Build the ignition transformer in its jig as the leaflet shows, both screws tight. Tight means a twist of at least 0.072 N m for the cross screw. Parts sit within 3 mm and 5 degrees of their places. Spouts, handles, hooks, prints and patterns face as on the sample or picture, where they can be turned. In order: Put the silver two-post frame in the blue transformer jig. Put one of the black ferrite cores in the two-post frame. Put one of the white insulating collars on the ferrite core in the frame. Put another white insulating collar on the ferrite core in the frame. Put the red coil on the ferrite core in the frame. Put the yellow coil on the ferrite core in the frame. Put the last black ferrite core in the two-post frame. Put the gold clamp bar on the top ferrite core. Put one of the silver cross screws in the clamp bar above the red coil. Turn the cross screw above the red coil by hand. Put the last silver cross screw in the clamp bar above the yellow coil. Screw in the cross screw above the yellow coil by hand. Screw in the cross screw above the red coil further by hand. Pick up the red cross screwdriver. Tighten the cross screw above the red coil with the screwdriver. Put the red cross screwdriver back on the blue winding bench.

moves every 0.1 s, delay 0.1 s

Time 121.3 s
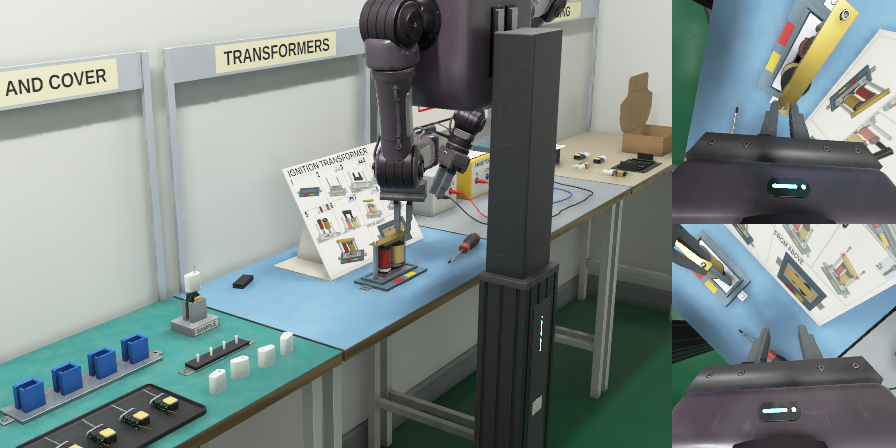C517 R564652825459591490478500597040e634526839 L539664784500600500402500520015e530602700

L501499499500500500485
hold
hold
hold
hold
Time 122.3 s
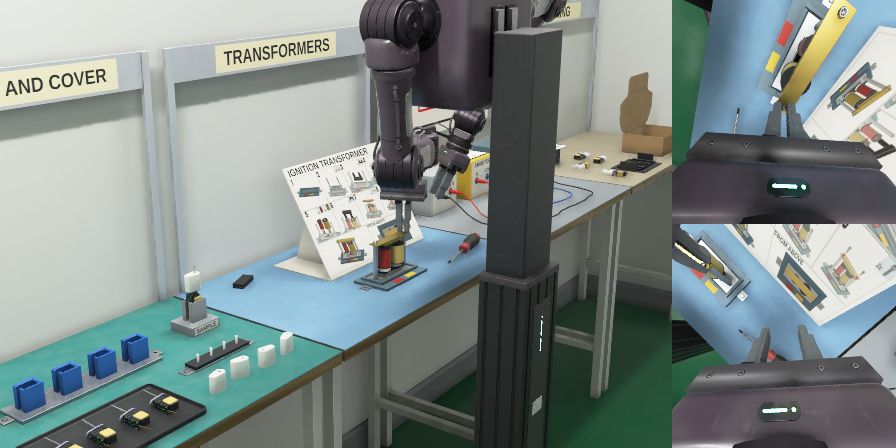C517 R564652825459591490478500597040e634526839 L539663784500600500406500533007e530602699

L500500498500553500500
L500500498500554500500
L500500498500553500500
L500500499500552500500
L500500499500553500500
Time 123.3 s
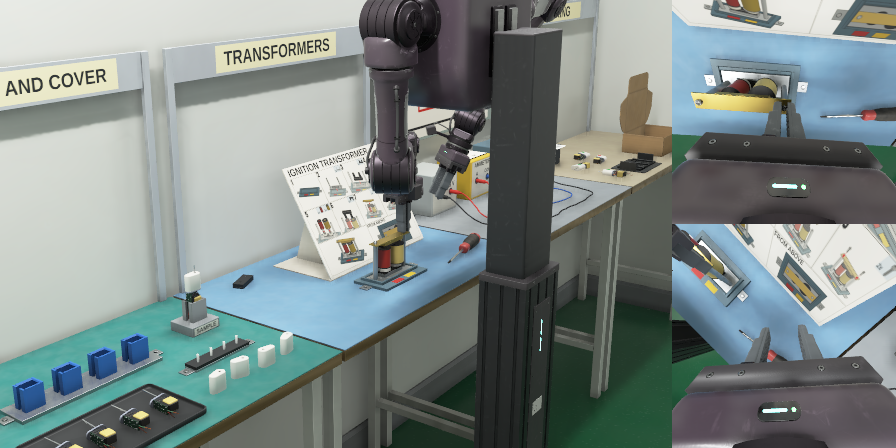C517 R564652825459591490478500597040e634526839 L539663784501600500570500571007e527603694

L500500499500552500500
L500500499500553500500
L500500499500553500500
L500500499500552500500e495497513
L500500499501552500500
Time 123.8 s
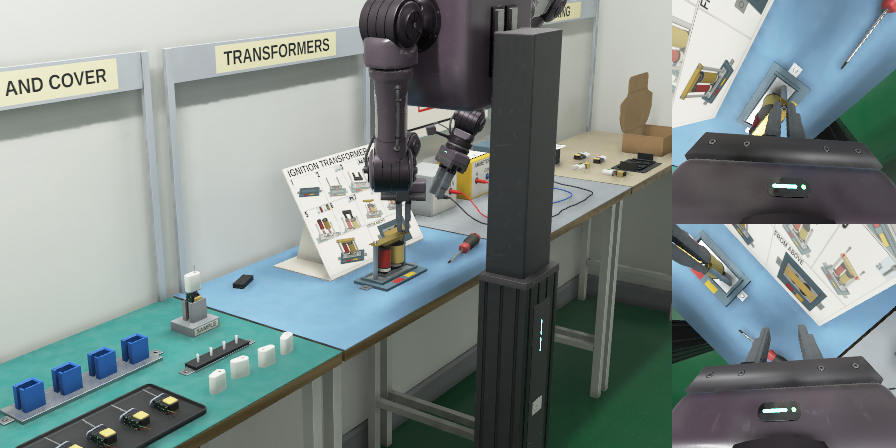C517 R564652825459591490478500597040e634526839 L539663784500600499598499479007e526603697

L500500499501553500500
L500500499500553500500
L500500499500553501500
L500500499500552500500
L500500499500552500500e493497511
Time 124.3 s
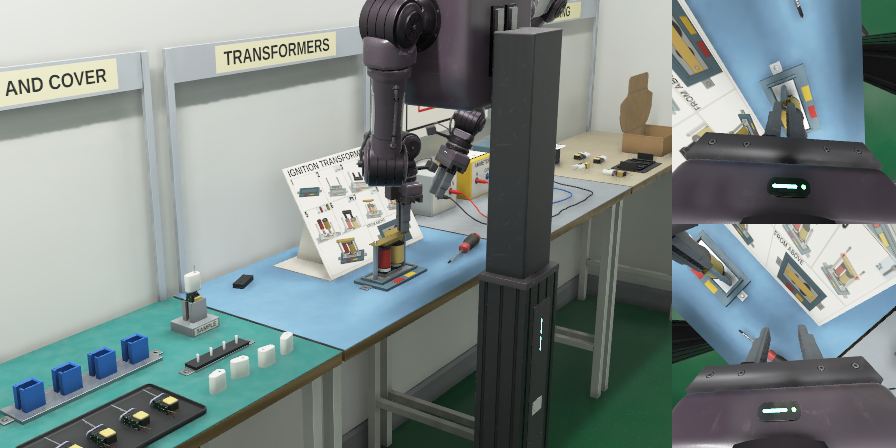C517 R564652825459591490478500597040e634526839 L539663784500600499534499406007e523601704

L500500499500553500500e495500505
L500500499501553500500e497500501
L500500498501553500500e496500502
L500500498500552500500e497499502
L500500498500552500500e499499501
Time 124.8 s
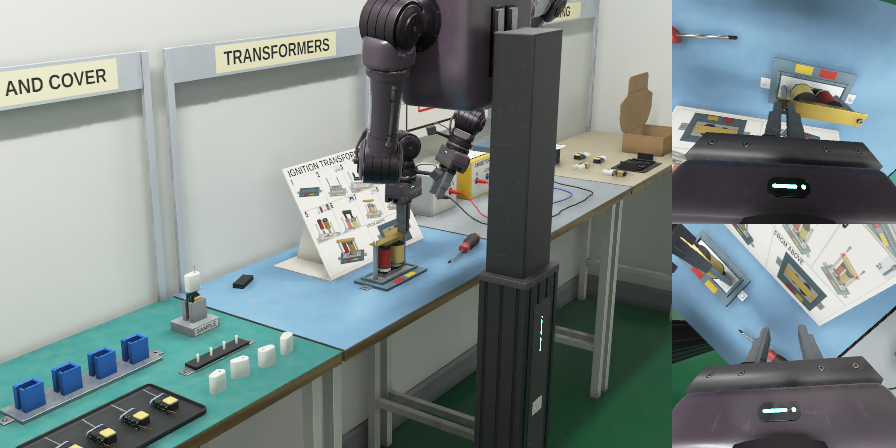C517 R564652825459591490478500597040e634526839 L539663784500600500439500421007e521601706

L500500498500553500500e499500500
L500500498500554500500e500500500
L500500498500553500500e499500501
L500500498500549500510e498499502
L500500498500531500508
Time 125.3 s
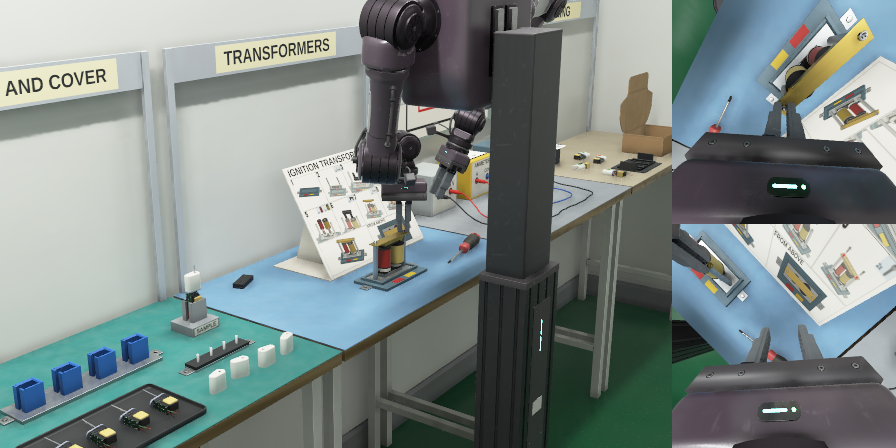C517 R564652825459591490478500597040e634526839 L539663784500600500400500509007e520601706

hold
hold
hold
hold
hold
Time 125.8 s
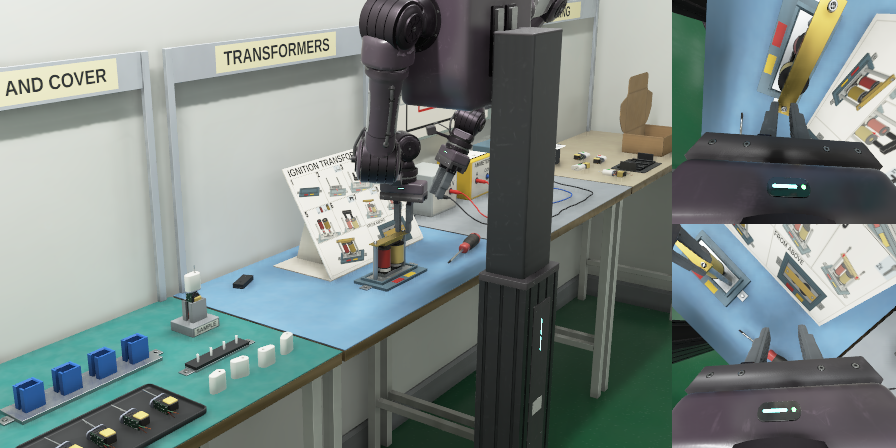C517 R564652825459591490478500597040e634526839 L539664784500600500407500536015e520600706

hold
L500499499500478500500
L500499499500456500500
L500499498501448500500
L500499498501447501500
L500500498500447500500
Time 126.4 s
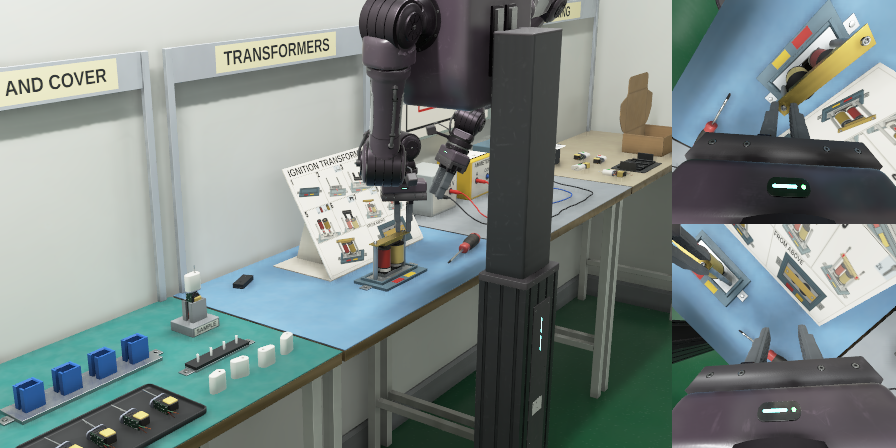C517 R564652825459591490478500597040e634526839 L539664784500600500401500484015e523601702

L500500499500448500500
L500500499500447500500
L501499499500447500500
L501499499500448501500
L500499499500448501500
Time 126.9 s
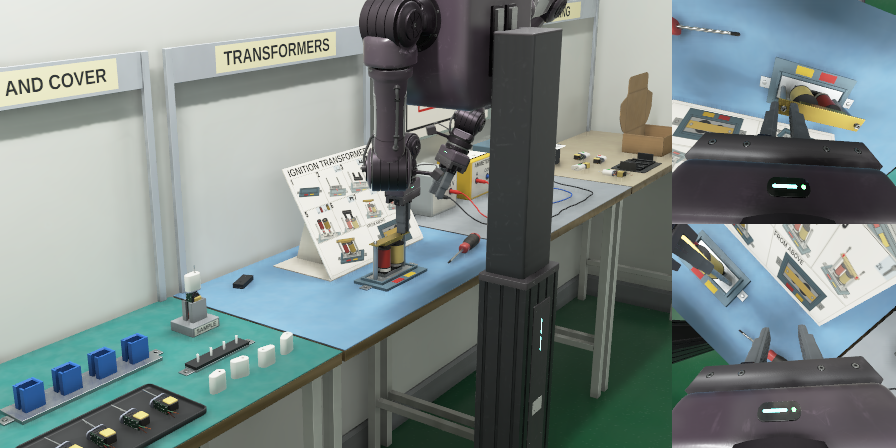C517 R564652825459591490478500597040e634526839 L539664784500600499462499407015e525602697

L500500498501448500500
L500500498501448500500
L500499499500448500500
L500499499500447500500
L500499499500447501500
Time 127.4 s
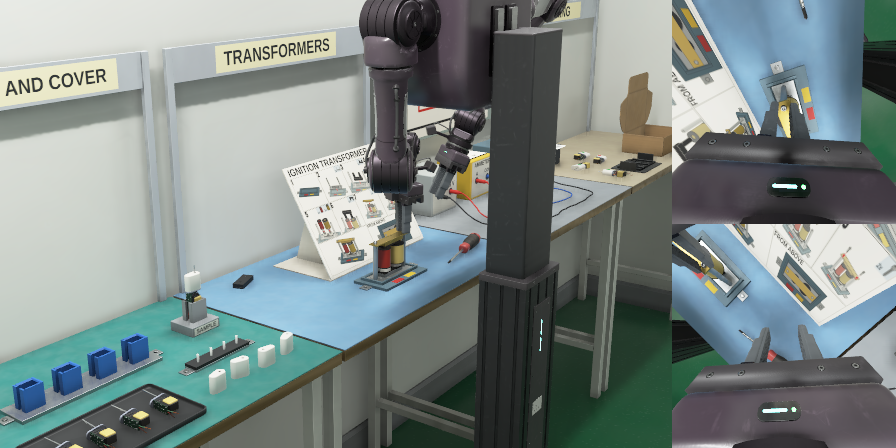C517 R564652825459591490478500597040e634526839 L539664784500600499557499418015e526603695

L500499499500448501500
L500499499500448500500
L500500499500447500500
L501500499500448500500
L500499499500448500500
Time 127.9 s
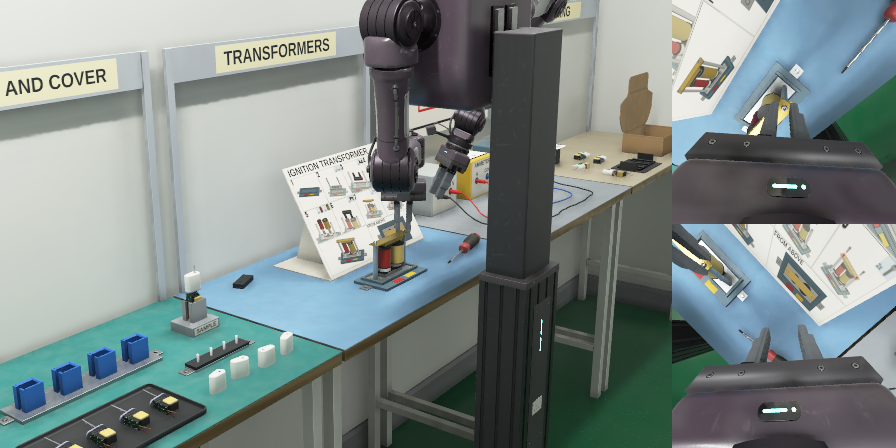C517 R564652825459591490478500597040e634526839 L539664784500600499600500505015e528603695

L500499498500447500500e507499511
L500500498500448500500
L500500499500448501500e504499507
L500499499500448501500e500499502
L500499499500447500500e501499502
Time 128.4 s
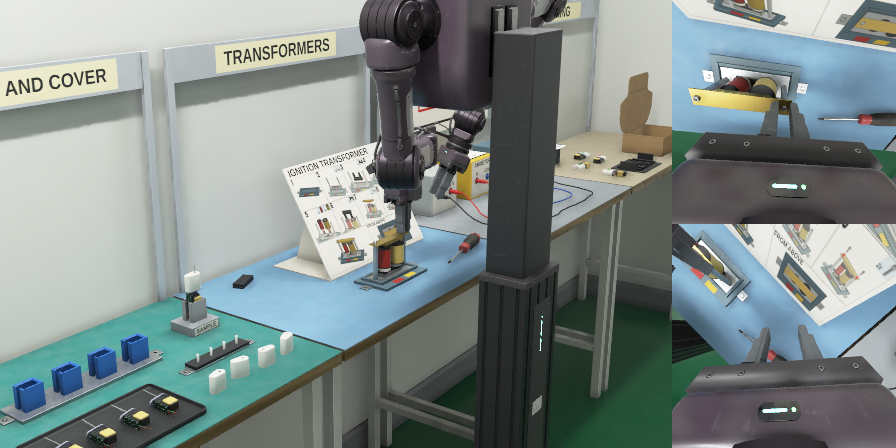C517 R564652825459591490478500597040e634526839 L539664784501600500549500587015e531602699

L500499498500447500500e501500502
L500499498500447500500e500500501
L500499499500447500500e501500501
L500500499500448500500e501500501
L500500499500448500500e500500501
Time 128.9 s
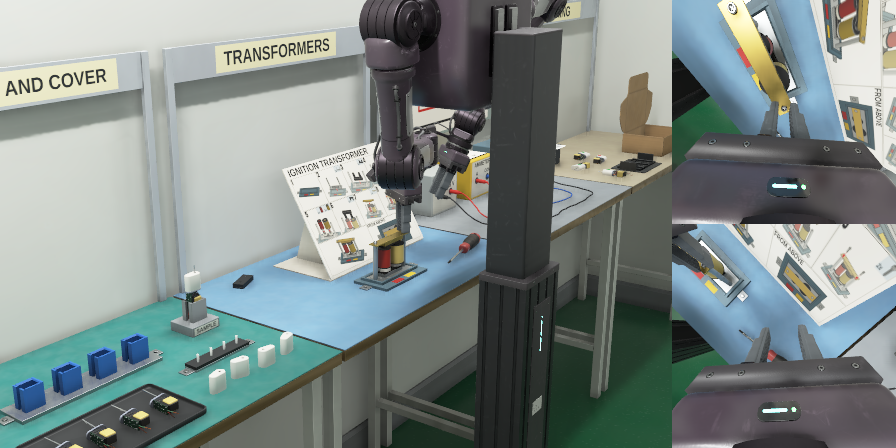C517 R564652825459591490478500597040e634526839 L539664784501600500453500588015e531602699

L500500499500447501500e500500502
L500499499501450501500e500500502
L500499499501469500500
hold
L500499498500499500500
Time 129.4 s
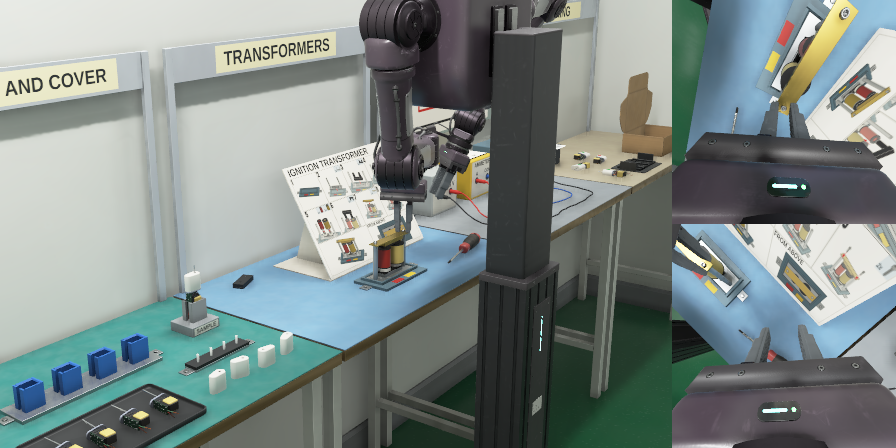C517 R564652825459591490478500597040e634526839 L539664784500600501402500521015e531602699

L500499498500500500485
hold
hold
hold
hold
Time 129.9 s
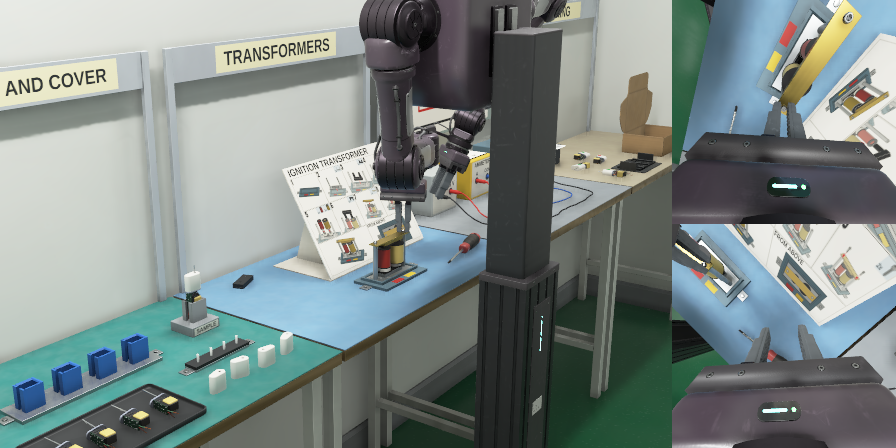C517 R564652825459591490478500597040e634526839 L539664784500600501402500520008e531602699

hold
L500500499500504500500
L500500499500523500500
L500500499500542500500
L501500499500551500500
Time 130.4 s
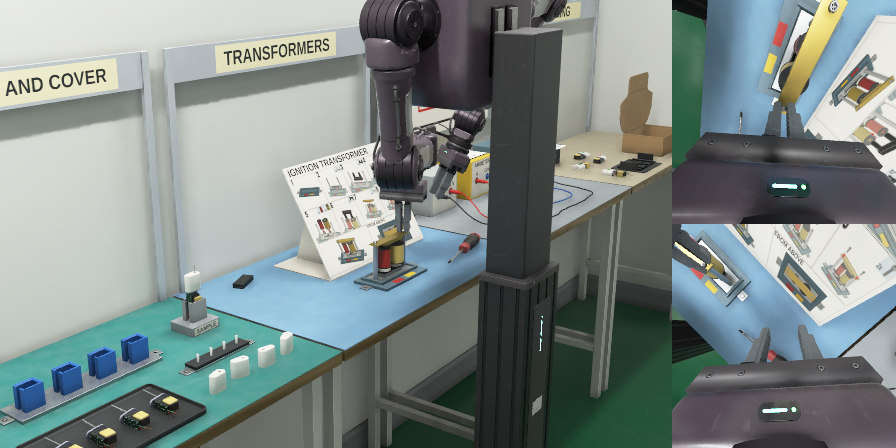C517 R564652825459591490478500597040e634526839 L539664784500600500410500543007e530602699

L501500499501553500500
L501500499501553500500
L501500499500553500500
L501500499500552500500
L501500498500552500500
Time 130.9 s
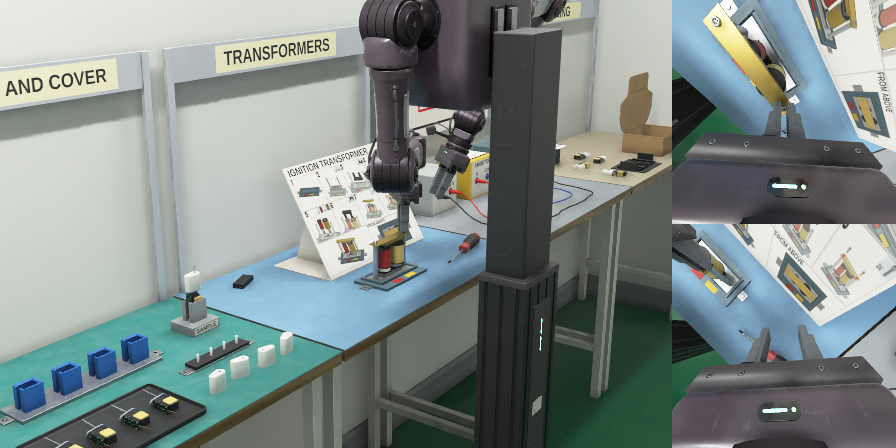C517 R563652825459591490478500597040e634526839 L539664784500600500488500599007e528603695

L500500498500553500500
L500500498500553500500
L500500498500552500500
L500500498500552500500
L500500498500553500500
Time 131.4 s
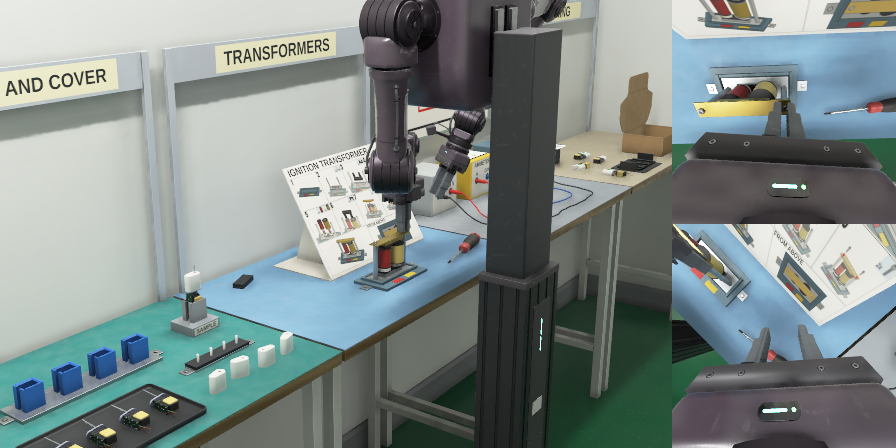C517 R564652825459591490478500597040e634526839 L539664784501600500577500563007e527603694

L500500498500553500500
L500500498500552500500
L500500498500552500500e496498513
L500500498500553500500
L500500498500553501500
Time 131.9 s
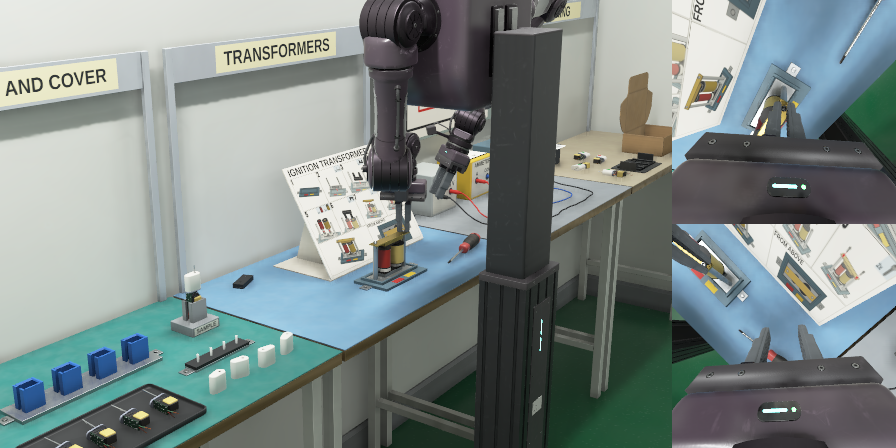C517 R564652825459591490478500597040e634526839 L539664784501600500595499468007e526602698

L500500498500553501500
L499500498500553500500
L499500498500552500500
L499500498500552501500
L499500498500553501500e494498508
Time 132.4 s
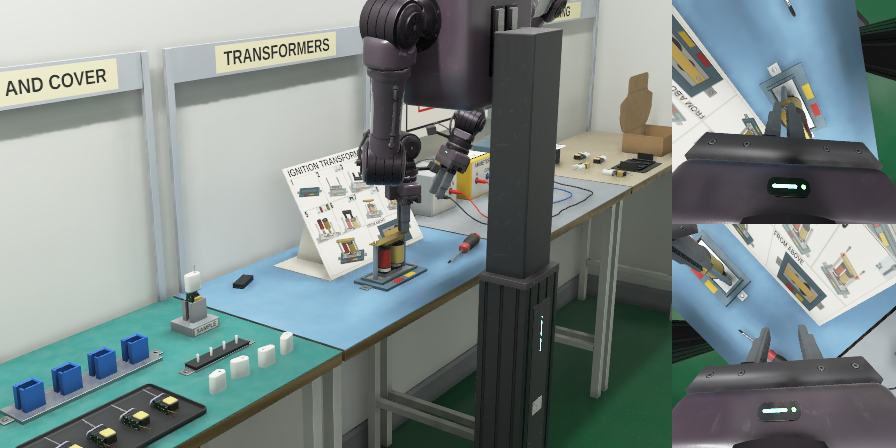C517 R564652825459591490478500597040e634526839 L539664784500600500524500403007e522601704

L499500498500553500500e498499503
L499500498500552500500e498499502
L499500499500552500500e498499502
L500500499500553500500e499500501
L500500499500553500500e499500500
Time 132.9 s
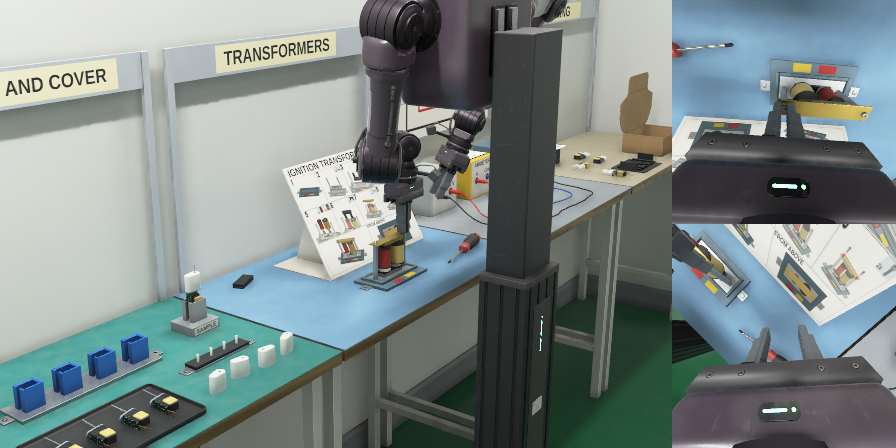C517 R564652825459591490478500597040e634526839 L539664784500600500430500428007e521600706

L500500499500553500500e498500502
L500500499500552500500e497500503
L500500499500553500500e498500501
L500500499501550500510e499500500
L500500499501531500508
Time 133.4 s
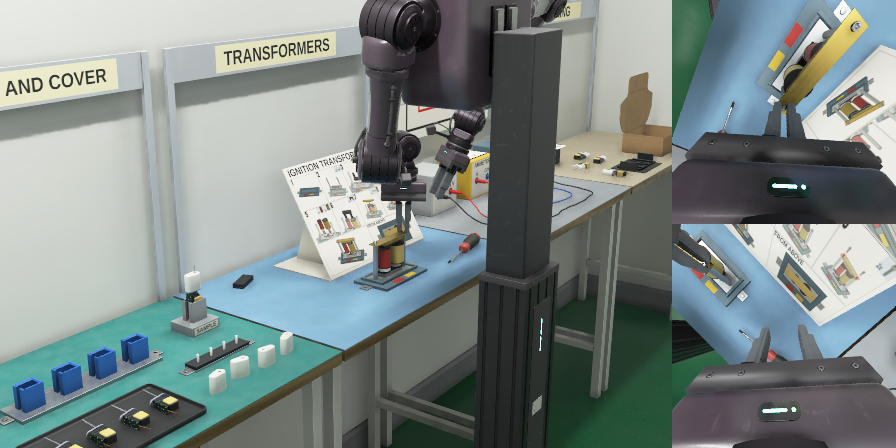C517 R563652825459591490478500597040e634526839 L539664784500600500402500520008e521600706

L500500498500511500500
hold
hold
hold
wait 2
L500497499500477500500
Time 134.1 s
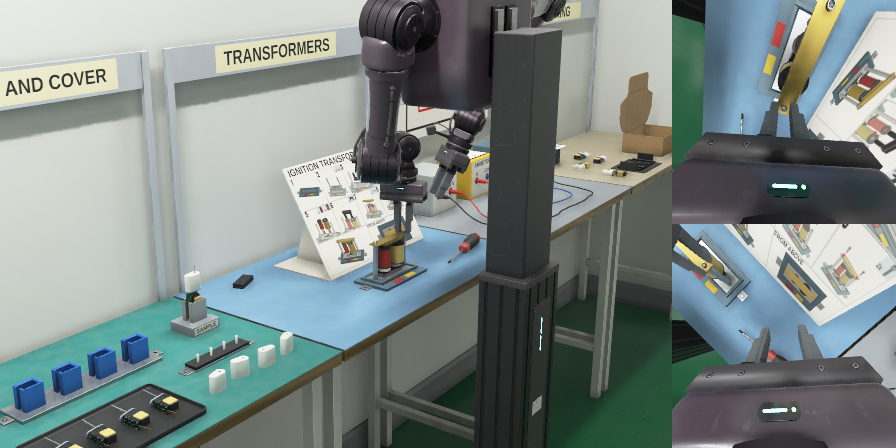C517 R564652825459591490478500597040e634526839 L539664784500600500407500537015e520601706

L500494499500454500500
L501492498501446500500
L500492498501446501500
L498493496500446500500
L496495494500446500500
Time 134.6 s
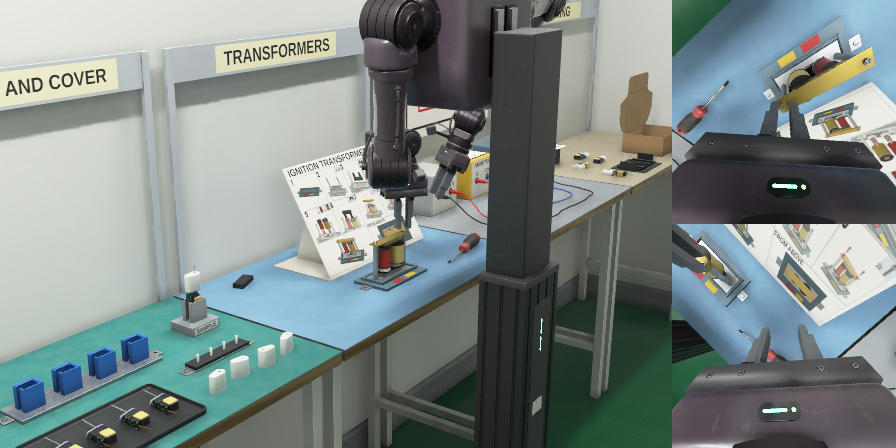C517 R564652825459591490478500597040e634526839 L539661784499600500407500463015e526602700

L495498492500446500500
L494499490500447500500
L492499489500446501500
L491500487500446501500
L491500485500446500500
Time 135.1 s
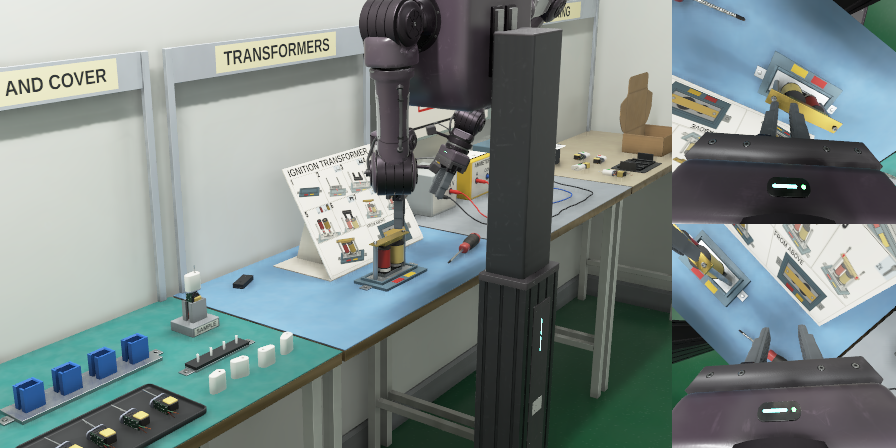C517 R563652825459591490478500597040e634526839 L536660780500600499484499401015e527603692

L490499484500447500500
L489499484500447501500
L489499484500446501500
L489500484500446500500
L489500484500446500500
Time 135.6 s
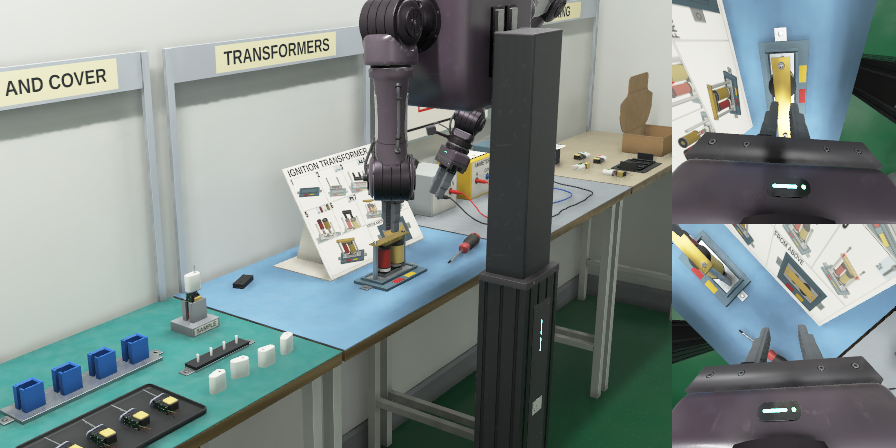C517 R564652825459591490478500597040e634526839 L530660772500600499577500436015e525603682

L489499484500446500500
L490499485500447500500
L490500486500446501500
L491500487500446501500e493499498
L492499489500447500500
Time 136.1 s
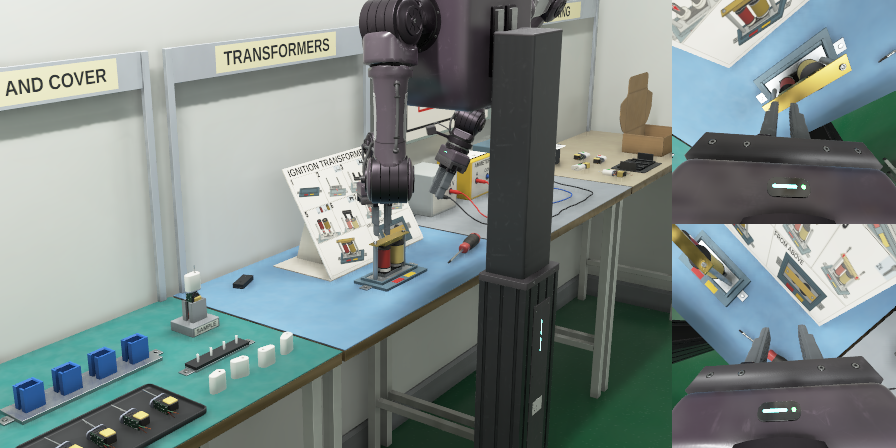C517 R564652825459591490478500597040e634526839 L524660764501600500594500533015e524603675

L494499491500446500500
L495499493500446500500
L497500495500447500500
L499500497500446500500
L500501498500446500500
